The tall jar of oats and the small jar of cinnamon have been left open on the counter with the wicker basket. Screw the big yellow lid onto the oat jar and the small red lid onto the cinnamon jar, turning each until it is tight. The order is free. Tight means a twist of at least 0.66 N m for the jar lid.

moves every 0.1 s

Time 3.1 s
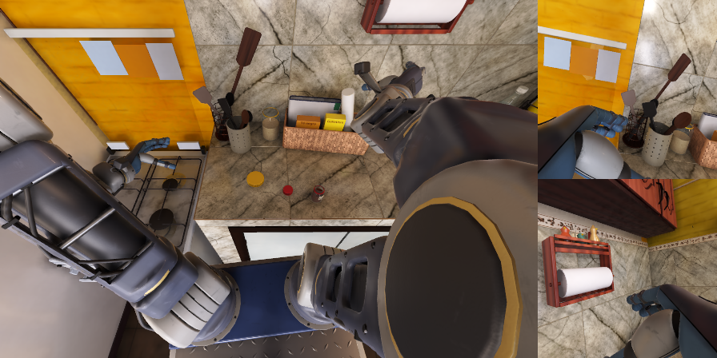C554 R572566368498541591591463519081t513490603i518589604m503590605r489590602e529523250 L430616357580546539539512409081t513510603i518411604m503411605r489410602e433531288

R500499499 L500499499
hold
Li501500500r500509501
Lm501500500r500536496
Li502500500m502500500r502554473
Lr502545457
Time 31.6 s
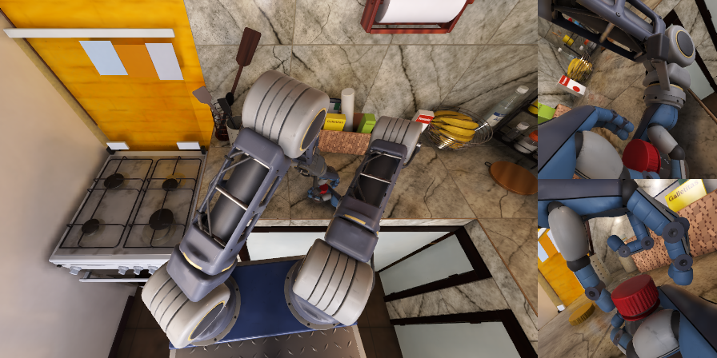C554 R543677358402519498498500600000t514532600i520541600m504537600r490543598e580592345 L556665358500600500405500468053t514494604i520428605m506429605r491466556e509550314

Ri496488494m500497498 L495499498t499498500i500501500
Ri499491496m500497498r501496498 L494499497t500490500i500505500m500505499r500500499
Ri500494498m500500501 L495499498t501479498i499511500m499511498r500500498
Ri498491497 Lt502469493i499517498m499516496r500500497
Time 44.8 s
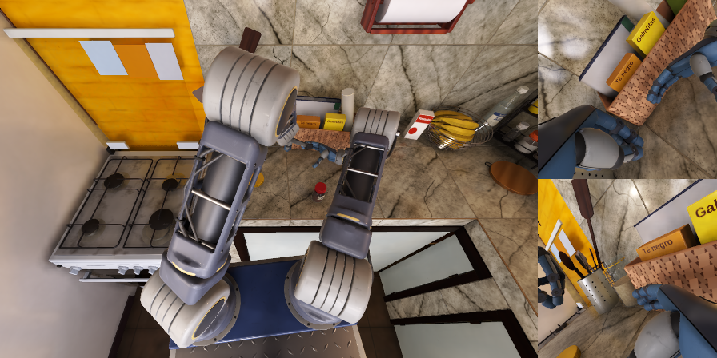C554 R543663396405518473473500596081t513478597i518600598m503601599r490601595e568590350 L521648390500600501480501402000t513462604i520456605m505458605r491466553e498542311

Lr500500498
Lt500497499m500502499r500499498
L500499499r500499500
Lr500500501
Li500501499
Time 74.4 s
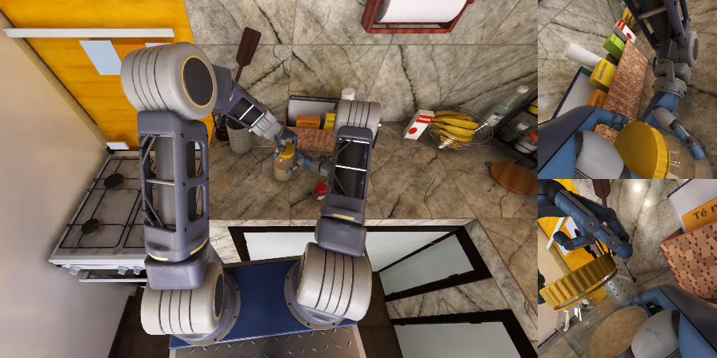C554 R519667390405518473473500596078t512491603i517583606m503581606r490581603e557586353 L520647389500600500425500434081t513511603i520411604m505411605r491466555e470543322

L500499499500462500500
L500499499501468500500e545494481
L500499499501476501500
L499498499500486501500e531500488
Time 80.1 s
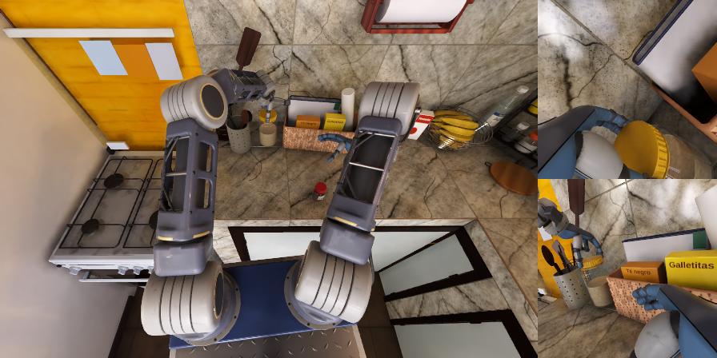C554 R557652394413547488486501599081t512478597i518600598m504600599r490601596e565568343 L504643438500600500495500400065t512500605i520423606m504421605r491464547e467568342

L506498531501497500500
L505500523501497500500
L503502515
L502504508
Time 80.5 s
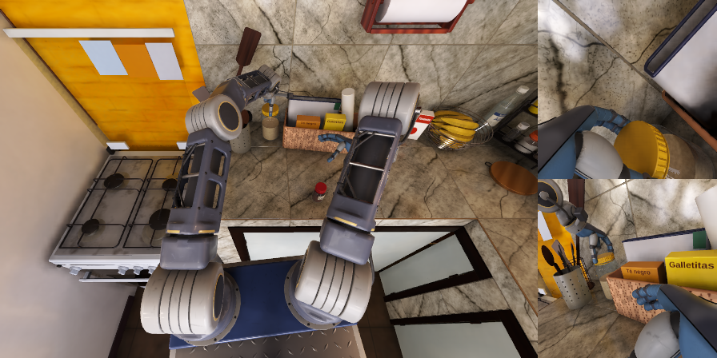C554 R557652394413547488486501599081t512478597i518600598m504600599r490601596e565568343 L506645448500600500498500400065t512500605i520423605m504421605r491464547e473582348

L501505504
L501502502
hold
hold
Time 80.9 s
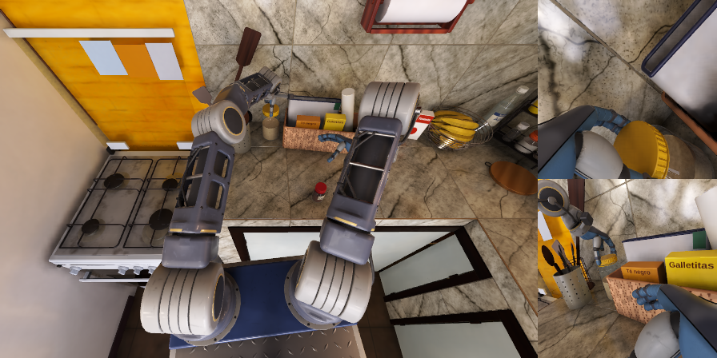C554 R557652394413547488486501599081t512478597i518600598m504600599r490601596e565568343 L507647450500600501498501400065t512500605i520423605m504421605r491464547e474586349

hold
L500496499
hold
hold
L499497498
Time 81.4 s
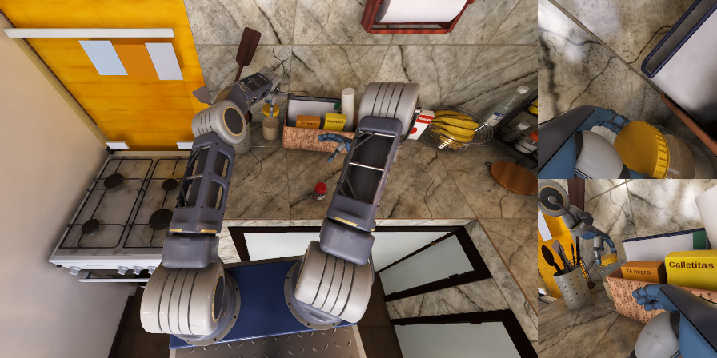C554 R557652394413547488486501599081t512478597i518600598m504600599r490601596e565568343 L507647450500600501498501400065t512500605i520423605m504421605r491464547e474586349

Lt503458493i498523498m501522497
L499499499t501479500i499511500m501511499
Lt500501500i500499500m499500500
Lt500502500i500498500m499498500
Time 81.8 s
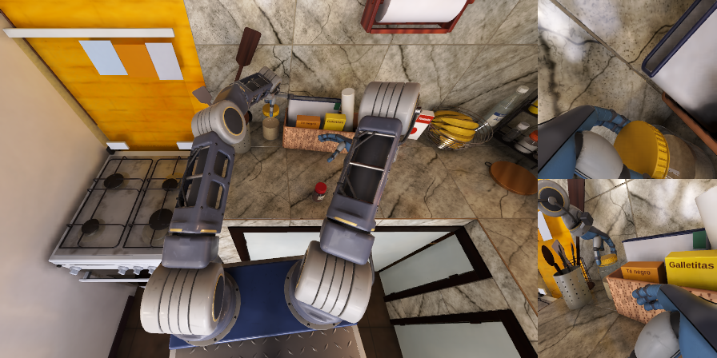C554 R557652394413547488486501599081t512478597i518600598m504600599r490601596e565568343 L507647450500600501498501400067t512501605i520422605m505421605r491464547e474586349

Lt500504500i500496500m500496500
Lt500506499i500490499m501489500r500501502
Lt500507498r500501504
Lm501494500r500500505
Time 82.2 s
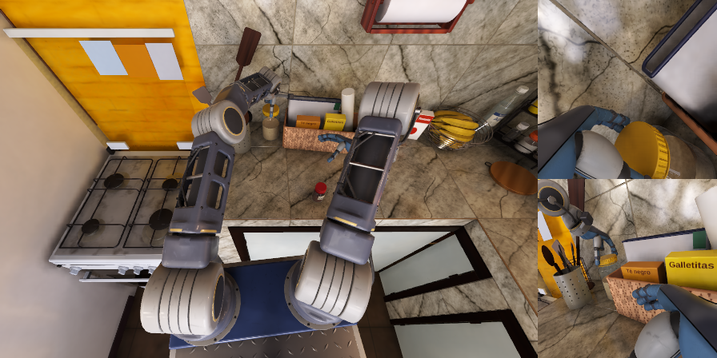C554 R557652394413547488486501599081t512478597i518600598m504600599r490601596e565568343 L507647450500600501498501400081t512508604i520412605m505411606r491465549e474586349

Lr500501505
Lr500501504
Lr500501503
Lr500500502
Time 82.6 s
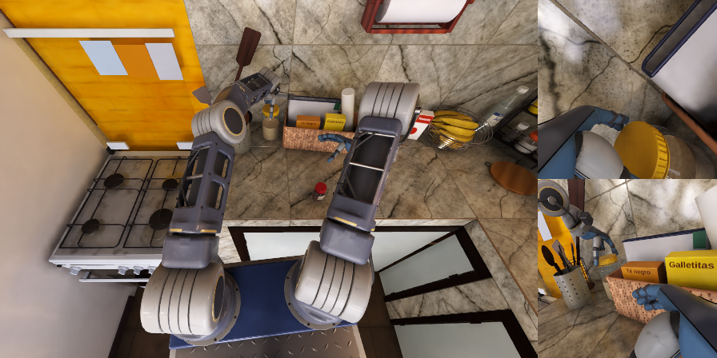C554 R557652394413547488486501599081t512478597i518600598m504600599r490601596e565568343 L507647450500600501498501400081t512511603i520411604m505410605r491466554e474586349

hold
Lr500500501
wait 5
L500494498
L499488498
L500479495
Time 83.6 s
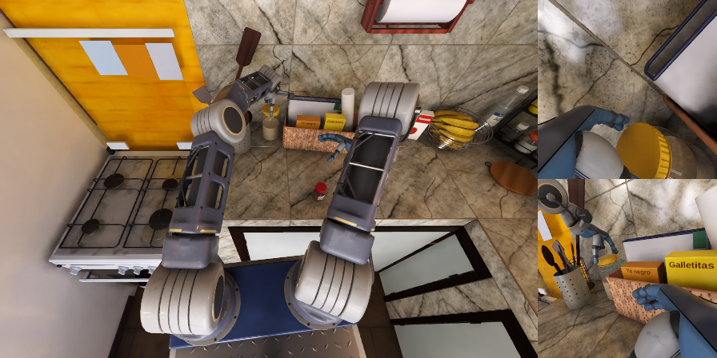C554 R557652394413547488486501599081t512478597i518600598m504600599r490601596e565568343 L507645450500600501498501400081t512511603i520411604m505410605r491466555e474584349

L501471489502501499500
L504469480506502499500
L506473471509503499500
L507477464511504499500
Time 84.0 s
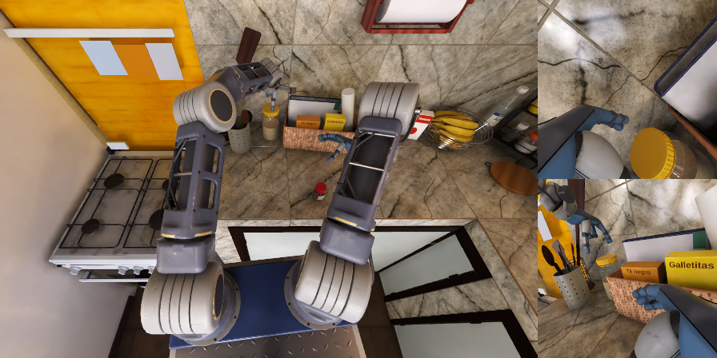C554 R557652394412547488486501599081t512478597i518600598m504600599r490601596e565568343 L509633443501600509495509401081t512511603i520411604m505410605r491466555e470567342

L508477459512504499500e513444460
L510478458512504499500e527449456
L507482465509504499500e529463462
L504487473506503499500e519476472
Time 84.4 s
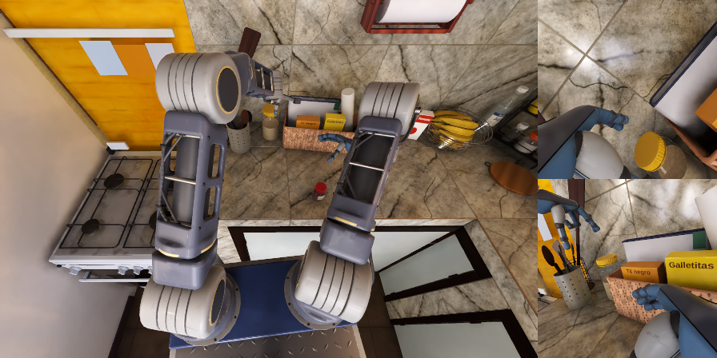C554 R557652394412547488486501599081t512478597i518600598m504600599r490601596e565568343 L512624429503597525490525404081t512511603i520411604m505410605r491466555e479546324

L503489477505502499500e502484481
L503489477506502499500e486487486
L504487474507502499500e478487487
L506484472508503499500e479486485
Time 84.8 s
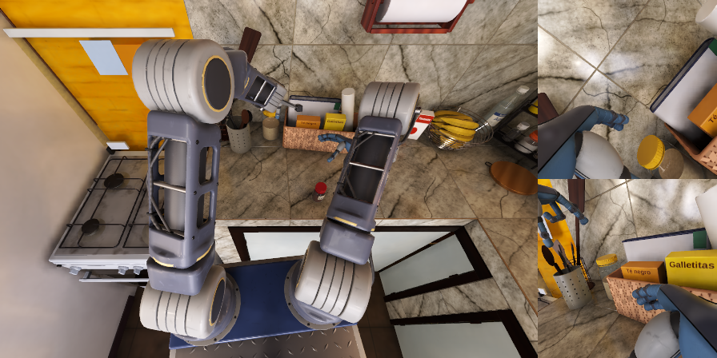C554 R557652394412547488486501599081t512478597i518600598m504600599r490601596e565568343 L514619418505594534487534407081t512511603i520411604m505410605r491466555e475539317

L506486476508503499500e486489487
R499499499 L504490483505502499500e492493491
L502495491
L500498497501500500500
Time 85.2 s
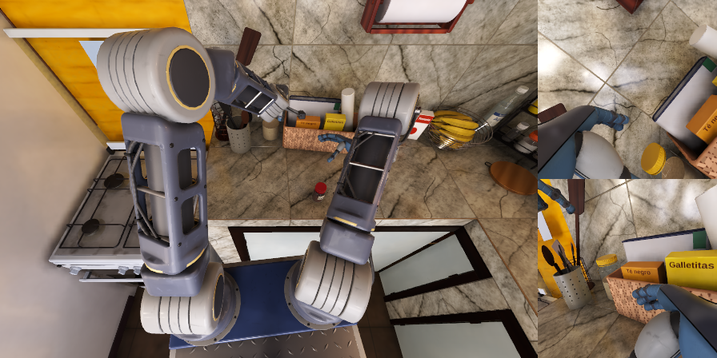C554 R557652394412547488486501599081t512478597i518600598m504600599r490601596e565568343 L516615411508591541484542410081t512511603i520411604m505410605r491466555e471535312

hold
L499499499
R500499498
hold
hold
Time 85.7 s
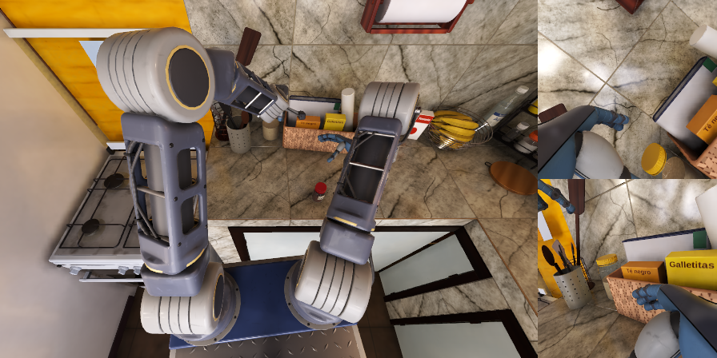C554 R557652394413547488486501599081t512478597i518600598m504600599r490601596e565568343 L516615411507591542484542411081t512511603i520411604m505410605r491466555e471536312

L499498499
hold
hold
hold
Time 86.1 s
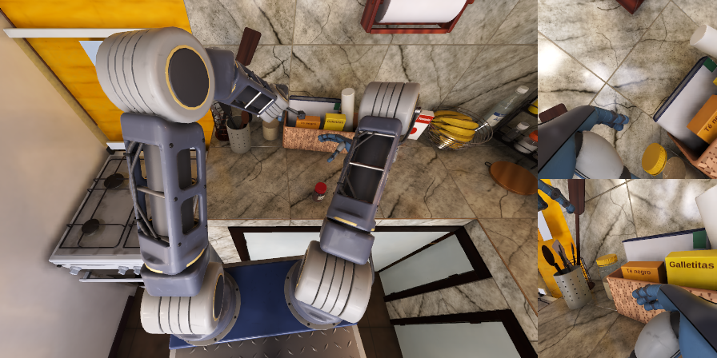C554 R557652394413547488486501599081t512478597i518600598m504600599r490601596e565568343 L515614411507591542484542411081t512511603i520411604m505410605r491466555e471535312

hold
hold
hold
hold
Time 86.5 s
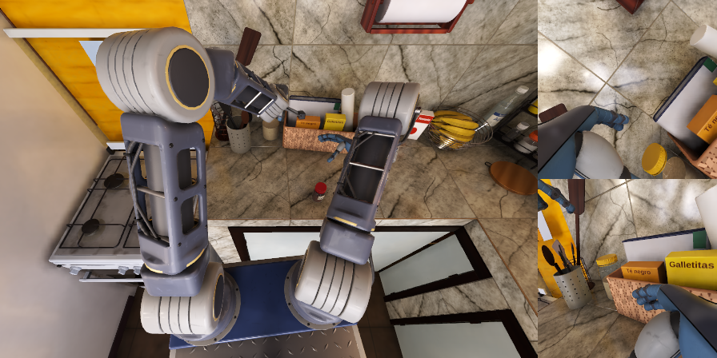C554 R557652394413547488486501599081t512478597i518600598m504600599r490601596e565568343 L515614411507591542484542411081t512511603i520411604m505410605r491466555e471535312

hold
hold
hold
hold
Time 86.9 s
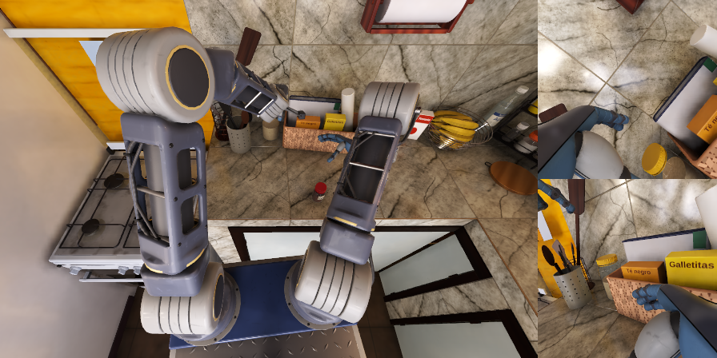C554 R557652394413547488486501599081t512478597i518600598m504600599r490601596e565568343 L515614411507591542484542411081t512511603i520411604m505410605r491466555e471535312

done
